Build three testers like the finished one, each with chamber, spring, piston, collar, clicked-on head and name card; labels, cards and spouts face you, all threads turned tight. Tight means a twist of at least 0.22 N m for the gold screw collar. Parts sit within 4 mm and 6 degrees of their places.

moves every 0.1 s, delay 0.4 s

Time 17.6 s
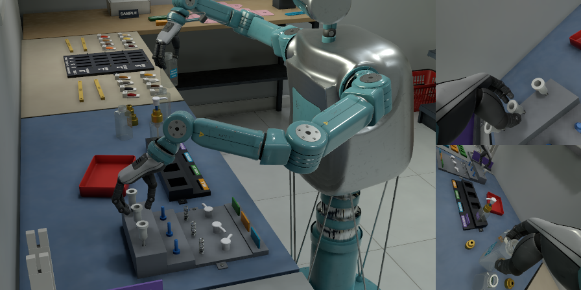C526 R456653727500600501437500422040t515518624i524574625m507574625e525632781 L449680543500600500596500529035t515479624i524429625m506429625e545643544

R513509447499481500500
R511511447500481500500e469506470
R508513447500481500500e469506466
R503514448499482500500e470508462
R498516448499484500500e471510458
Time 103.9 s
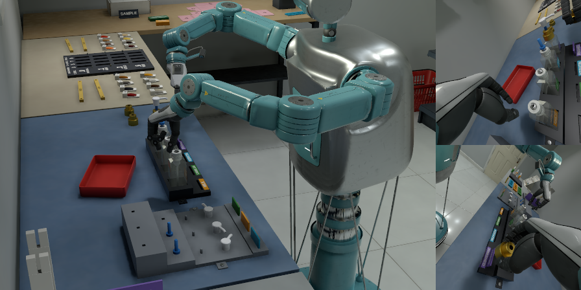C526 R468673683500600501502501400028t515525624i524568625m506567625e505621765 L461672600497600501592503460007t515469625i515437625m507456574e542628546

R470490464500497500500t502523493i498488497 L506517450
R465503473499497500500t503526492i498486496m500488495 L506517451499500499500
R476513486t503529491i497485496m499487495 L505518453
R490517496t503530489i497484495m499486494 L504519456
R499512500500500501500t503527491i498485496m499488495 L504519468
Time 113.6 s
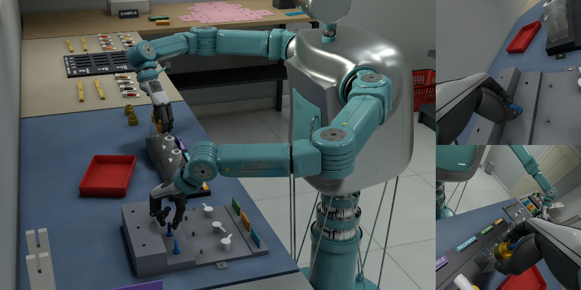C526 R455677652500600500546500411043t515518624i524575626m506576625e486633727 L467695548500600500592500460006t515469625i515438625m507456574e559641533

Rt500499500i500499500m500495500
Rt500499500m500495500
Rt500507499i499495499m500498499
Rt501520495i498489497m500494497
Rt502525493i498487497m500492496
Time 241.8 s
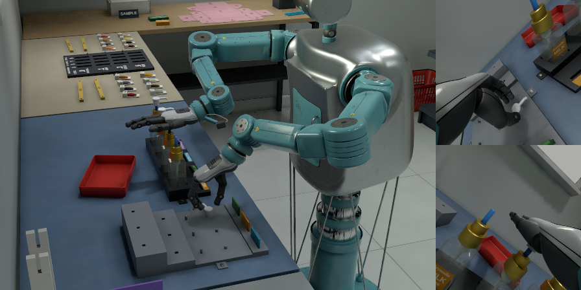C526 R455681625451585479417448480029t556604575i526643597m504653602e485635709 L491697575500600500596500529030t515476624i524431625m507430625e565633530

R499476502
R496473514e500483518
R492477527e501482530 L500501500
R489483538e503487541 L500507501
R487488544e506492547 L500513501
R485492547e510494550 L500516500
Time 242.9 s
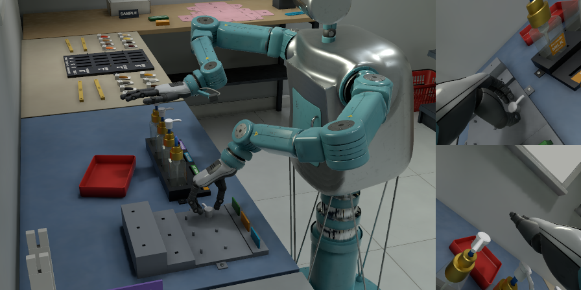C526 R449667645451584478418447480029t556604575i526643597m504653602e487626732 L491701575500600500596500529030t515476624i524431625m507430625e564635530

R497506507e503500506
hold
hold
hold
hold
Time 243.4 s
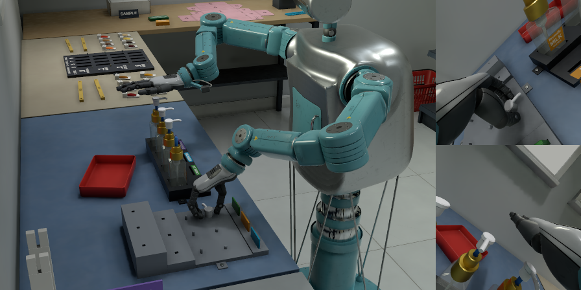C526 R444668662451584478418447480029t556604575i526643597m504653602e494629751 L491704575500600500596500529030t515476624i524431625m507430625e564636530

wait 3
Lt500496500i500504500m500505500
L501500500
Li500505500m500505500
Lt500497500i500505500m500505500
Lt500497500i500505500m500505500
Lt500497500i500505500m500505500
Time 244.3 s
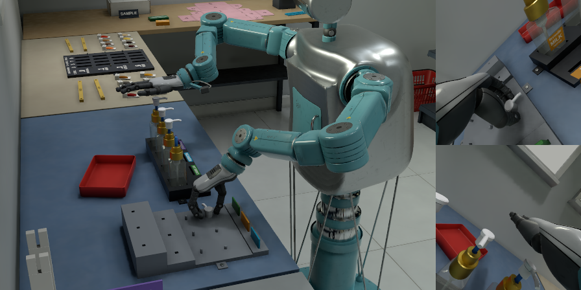C526 R443669663451584478418447480029t556604575i526643597m504653602e494628751 L491704575500600500596500529026t515474624i524433625m507433625e564636530

Lt500497500i500505500m500505500
Lt500501500i500505500m500505500
Lt500498499i499501499m500502499
L500500501500500499500t501490497i499504498m499504497
Lt501483495i498506497m499506496
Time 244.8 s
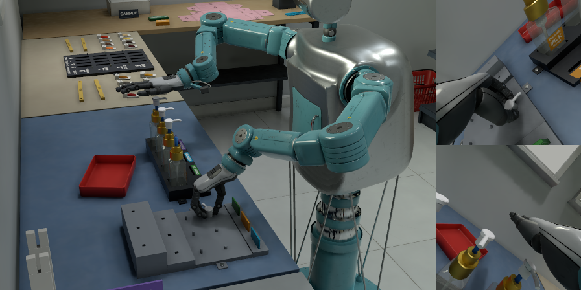C526 R443669663451584478418447480029t556604575i526643597m504653602e494628751 L491704575500600500596500529015t515470624i524440625m507440626e564636530

Lt501483495i498508497m499508496
L500497500
L500491500i499508497
L500481500500504500500
L500470500500511500500
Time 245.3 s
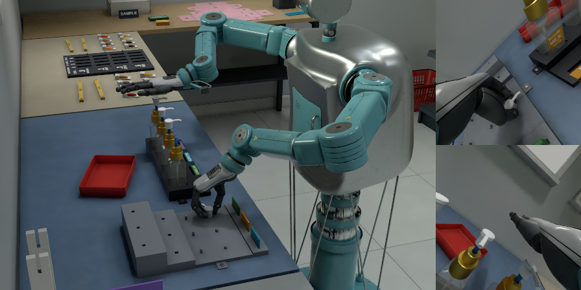C526 R443669663451584478418447480029t556604575i526643597m504653602e494628751 L491704575501600500596499529010t516467623i524442625m506442625e564636531

L498464504500519500500e512480495
L494463510500526500500e507480498
R500500500 L490466514500529500500e501483501
L488470517500530500500
L488474518500530500500
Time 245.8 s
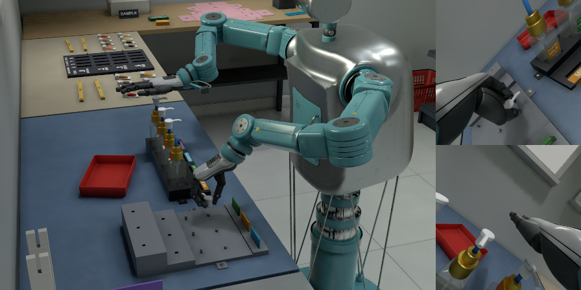C526 R443669663451584478418447480029t556604575i526643597m504653602e494628751 L491694575500600500598500518010t516467624i524442625m506442625e566632529

L488477519500531500500
L488479519501531501500
L487480519501531500500
L487480520500530500500
L487481521500530500500
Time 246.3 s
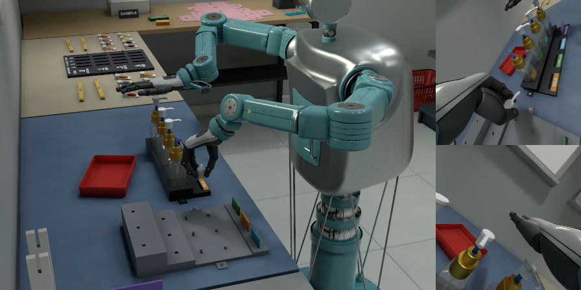C526 R443669663451584478418447480029t556604575i526643597m504653602e494628751 L485678583500600500594499466010t516467624i524442625m506442625e566624530

L486481522500531500500e469500521
L485480524500531500500e467497526
L483480526500530501500t500485495m500507497
L481480529500529501500
L483485527500524500500
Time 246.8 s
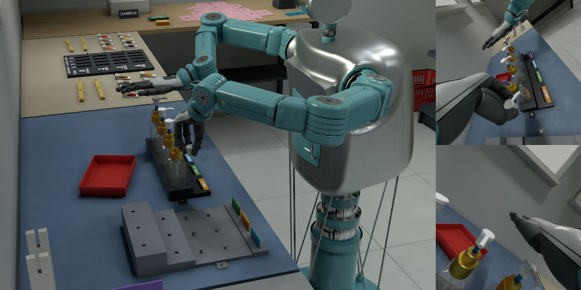C526 R443669663451584478418447480029t556604575i526643597m504653602e494628751 L478667594500600501562500421010t516467624i524442625m506442625e554623536

L487494520500515500500
L493500511500508500500
L497501504
hold
hold
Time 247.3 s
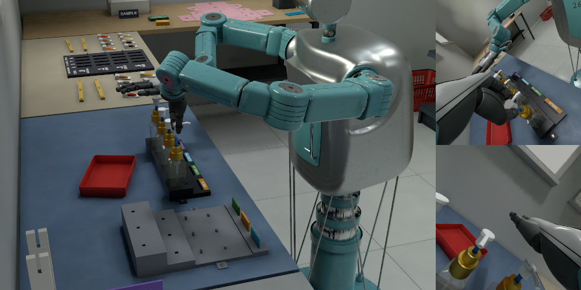C526 R443669663451584478418447480029t556604575i526643597m504653602e494628751 L470658608501600501516501401010t515467623i524442625m506442625e535622555

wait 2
L500503499500502500500
L500506499500504499500
L500508500501505498500
L500508500501505498500
L500509499
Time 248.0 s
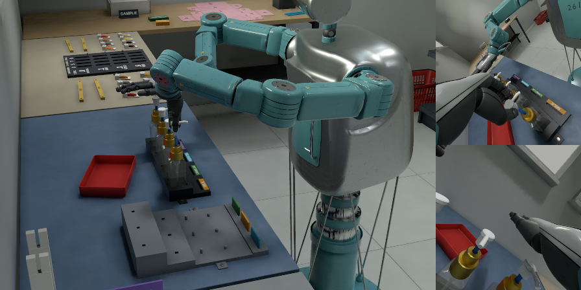C526 R443669663451584478418447480029t556604575i526643597m504653602e494628751 L468658610501600501512501401010t515467623i524442625m506442625e532623559

L500509499500501500500
L500508500
L500507500
L500507499
L500508499
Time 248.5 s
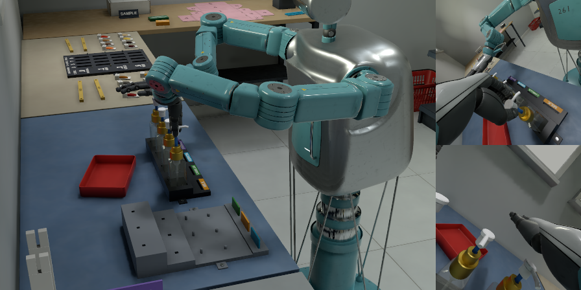C526 R443669663451584478418447480029t556604575i526643597m504653602e494628751 L468662610503600502505502400010t515467623i524442625m506442625e530625561

L500507499
hold
hold
L500503500t500493498i499504499m500503499e500497500
L500502500t500501500i500501500m500501500
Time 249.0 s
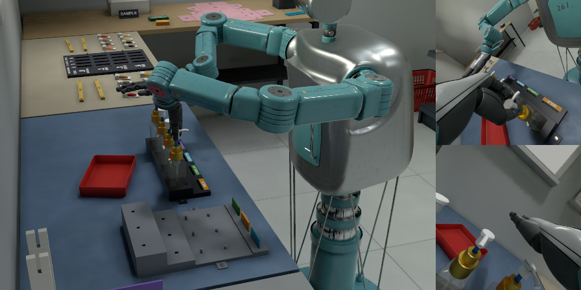C526 R443669663451584478418447480029t556604575i526643597m504653602e494628751 L468665609502600502504502400009t515467623i524442625m506442624e530627561

L500502500i500499500m500499500
L500502500t500501500i500498500m500498500
Lt500501500i500497500m500497500
L500500500t500502500i500497500m500497500
L500494500t500509500i500489500m500489500
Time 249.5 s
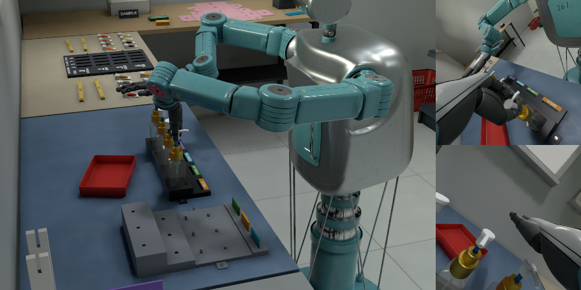C526 R443669663451584478418447480029t556604575i526643597m504653602e494629751 L468665609503600502504502400011t515468623i524442625m506442625e530626561

L500486500t500514500i500485500m500484500
L500479500500499500500t500518501i500482501m500482501
R500500499 L501477498500496500500t500519501i500482501m500482501
R502496494 L507482485500487500500i499486500m500487500
R505493486 L514491470499479500500e531492460
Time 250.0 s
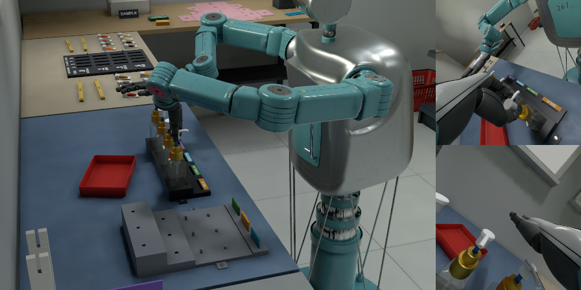C526 R443669663451584478418447480029t556604575i526643597m504653602e494628751 L468664609503600502504502400021t515472624i524436625m506436625e530626561

R509493470 L519502462500473500500e539496453
R512495458 L520509463500471501500e544500455
R515500452 L518513465500470500500e544501462
R515501450 L516514468500470500500
R516503449e490501445 L516514470500469500500
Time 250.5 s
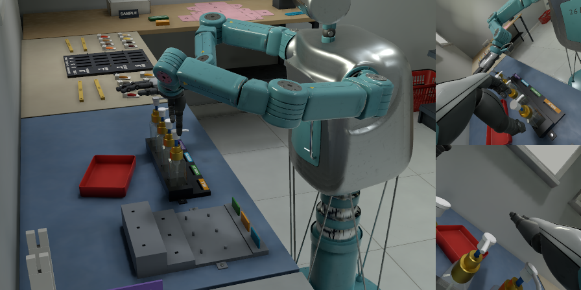C526 R444668661451584478418447480029t556604575i526643597m504653602e493628748 L471655603502600501522501402068t515495625i524411625m506412625e537621553

R516505449e494501445 L515514471500469500500
R515506449e498504447 L515514471500470500500
R515507450e502507449 L514515471499470500500
R515509451e506508450 L514516471499469500500
R515511453e509510453 L515517471500469500500
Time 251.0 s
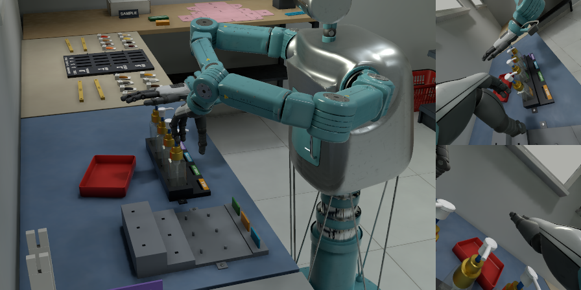C526 R452667636451584479418447480029t556604575i526643597m504653602e485627723 L481662585501600502570501429070t515496625i523410625m506411625e559621534

R511514464e509511464 L516518470500469499500
R507514477 L516520468499470499500
R503514490 L516523467499471500500
R501514497 L516525468500474500500
R500514500 L512521475500481499500
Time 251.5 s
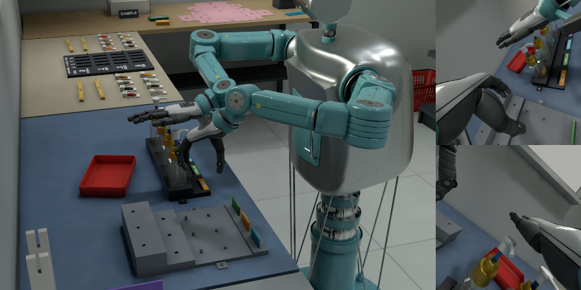C526 R460672609451585479418447480029t556604575i526643597m504653602e487631695 L488670570499600501597501477070t515496625i523410625m506411625e575622527

R500513500 L507515485499489499500
R500514501 L503508494499495500500
R500517501
R499516501
L498501500
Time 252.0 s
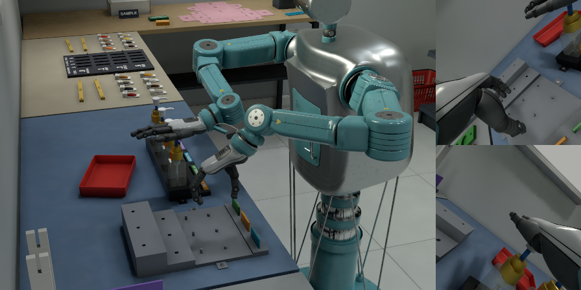C526 R461679603451584478418447480029t556604575i526643597m504653602e489636688 L497681553500600501597500525070t515496625i523410625m506411625e585627525

hold
hold
hold
hold
hold
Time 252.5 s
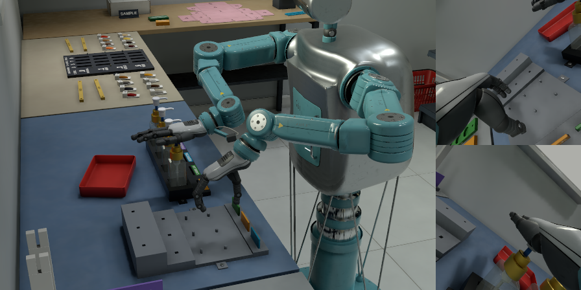C526 R462681603451585479417447480029t556604575i526643597m504653602e489637688 L498683552500600500596500529070t515496625i523410625m506411625e586628524

L498501499
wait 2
L499500500
hold
R499508500e501510502 L499498500
R500502500e504523506 L499492500e502501500
R500492501e509530509 L499483500e503500501
R499481501499500502500e514526509 L501477500e503496502
R499472501e517519506 L501472500500500501500e503492503
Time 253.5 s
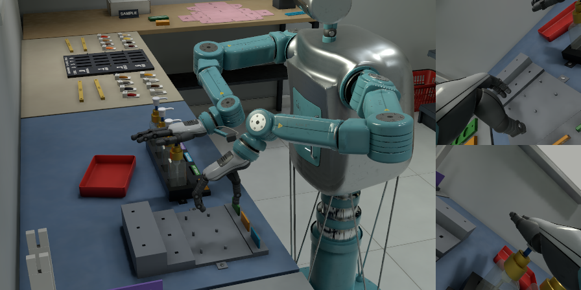C526 R462681603451585479417447480029t556604575i526643597m504653602e489637688 L497683552500600500596500529070t515496625i523410625m506411625e585628524

R500474501e517512503 L500474500e502490503
R499478500e517506501 L499477500e501489503
R499479500e517502500 L500479500e500489503
R500480500e518501499 L500481500e500489503
R500481500e520502497 L500481500e500490504
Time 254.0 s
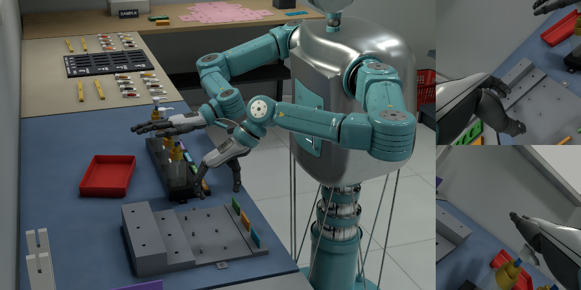C526 R462673603451584479418447479029t556604575i526643597m504653602e495648691 L497673552499600500596501529070t515496625i523410625m506411625e586626525

R500483500e523504496 L499482499500500499500e499492504
R499488500e525506495 L499487499e500495504
Re524512494 Le499503504
R500500500500500500500
hold
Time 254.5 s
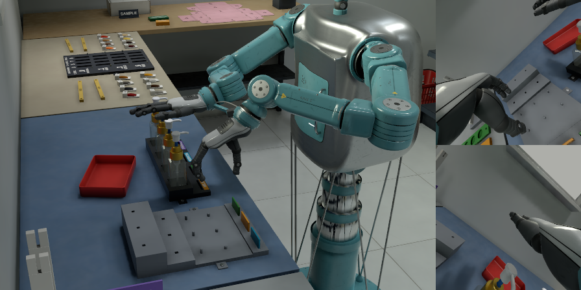C526 R462661603451584479418447480029t556604575i526643597m504653602e504649691 L497662552499600500596501529070t515496625i523410625m506411625e587620527

hold
R500499500
hold
Lt500501500i500498501m500504499
L500500500t500506500i497493501m499518492
